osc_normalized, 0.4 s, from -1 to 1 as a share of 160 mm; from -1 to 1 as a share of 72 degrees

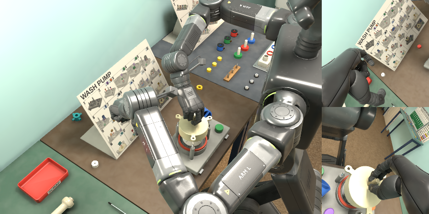R 273 46 1006, -4 3 -100, -79 61 5, 3, tips 16 37 124, 24 55 126, 7 55 125, -10 43 56, -22 41 51. L 418 253 1143, 0 0 -100, -77 64 0, 41, tips 15 -8 117, 15 -85 118, 6 -43 74, -10 -40 66, -21 -39 59. Base. Camera 100 855 1927, 24 -65 -72, -94 -35 1

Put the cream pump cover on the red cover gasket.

[0.001, 0.003, -0.139, 0.000, 0.000, 0.000, 1.00, 0.000, 0.000, 0.000, 0.000, 0.000, 0.000, 0.000, 0.000, 0.000, 0.000, 0.000, 0.000, 0.000, 0.000, 0.000, -0.001, 0.002, 0.000, 0.000, 0.000, 0.000, 0.14, 0.000, 0.000, 0.000, 0.000, 0.000, 0.000, 0.000, 0.000, 0.000, 0.000, 0.000, 0.000, 0.000, 0.000, 0.000, 0.000, 0.000, 0.000]
